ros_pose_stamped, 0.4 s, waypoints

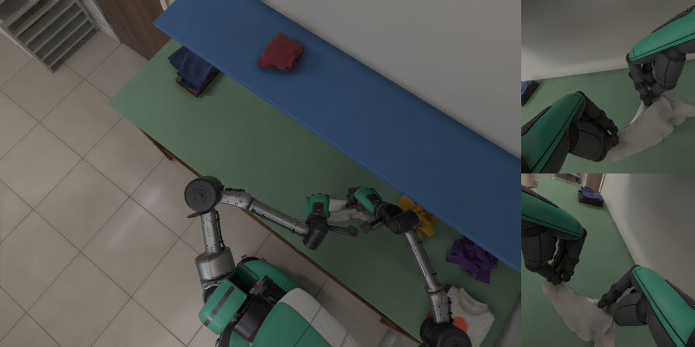R 543 56 186, -20 12 -97, 56 83 -1, 0, tips 8 52 120, 22 47 125, 4 64 124, -12 52 122, -27 53 109. L 475 120 186, 12 -19 -97, -84 -54 0, 0, tips 17 -36 123, 22 -49 125, 4 -45 124, -12 -47 121, -28 -49 109. Base. Camera 218 193 1219, 21 17 -96, 60 -80 0
right_pose: {position: {x: 0.5428, y: 0.0560, z: 0.1859}, orientation: {x: -0.292, y: -0.949, z: -0.031, w: 0.113}}
right_gripper: {position: 0.0000}
right_thumb: {thumb_x: 0.0077, thumb_y: 0.0519, thumb_z: 0.1199}
right_index: {index_x: 0.0217, index_y: 0.0475, index_z: 0.1248}
right_middle: {middle_x: 0.0042, middle_y: 0.0645, middle_z: 0.1244}
right_ring: {ring_x: -0.0124, ring_y: 0.0518, ring_z: 0.1218}
right_little: {little_x: -0.0273, little_y: 0.0529, little_z: 0.1092}
left_pose: {position: {x: 0.4753, y: 0.1198, z: 0.1863}, orientation: {x: 0.873, y: -0.474, z: 0.099, w: 0.054}}
left_gripper: {position: 0.0000}
left_thumb: {thumb_x: 0.0167, thumb_y: -0.0357, thumb_z: 0.1234}
left_index: {index_x: 0.0215, index_y: -0.0489, index_z: 0.1252}
left_middle: {middle_x: 0.0040, middle_y: -0.0450, middle_z: 0.1243}
left_ring: {ring_x: -0.0125, ring_y: -0.0469, ring_z: 0.1211}
left_little: {little_x: -0.0279, little_y: -0.0493, little_z: 0.1093}
base: {forward: 0.0000, left: 0.0000, turn_left: 0.000}

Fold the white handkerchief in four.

right_pose: {position: {x: 0.5432, y: 0.0560, z: 0.1855}, orientation: {x: -0.292, y: -0.949, z: -0.031, w: 0.113}}
right_thumb: {thumb_x: 0.0204, thumb_y: 0.0802, thumb_z: 0.1020}
right_index: {index_x: 0.0180, index_y: 0.0241, index_z: 0.1125}
right_middle: {middle_x: 0.0048, middle_y: 0.0565, middle_z: 0.1217}
right_ring: {ring_x: -0.0120, ring_y: 0.0507, ring_z: 0.1219}
right_little: {little_x: -0.0272, little_y: 0.0538, little_z: 0.1092}
left_pose: {position: {x: 0.4749, y: 0.1211, z: 0.1856}, orientation: {x: 0.874, y: -0.473, z: 0.097, w: 0.054}}
left_thumb: {thumb_x: 0.0204, thumb_y: -0.0725, thumb_z: 0.1034}
left_index: {index_x: 0.0183, index_y: -0.0257, index_z: 0.1128}
left_middle: {middle_x: 0.0054, middle_y: -0.0355, middle_z: 0.1186}
left_ring: {ring_x: -0.0125, ring_y: -0.0470, ring_z: 0.1211}
left_little: {little_x: -0.0278, little_y: -0.0500, little_z: 0.1093}
